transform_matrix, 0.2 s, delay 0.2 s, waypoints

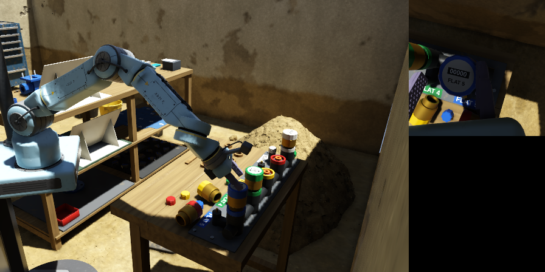R 644 -482 185, 61 -24 -75, -36 -93 1, 66. Base. Camera 341 -1201 674, 25 88 -41, 97 -26 3
matrix: 0.705 -0.361 0.611 0.644 -0.269 -0.933 -0.241 -0.482 0.657 0.005 -0.754 0.185; gripper: 0.066
base: 0.000 0.000 0.000

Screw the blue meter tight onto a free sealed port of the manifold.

matrix: 0.694 -0.233 0.681 0.648 -0.162 -0.972 -0.168 -0.476 0.702 0.006 -0.713 0.184; gripper: 0.032
base: 0.000 0.000 -0.001
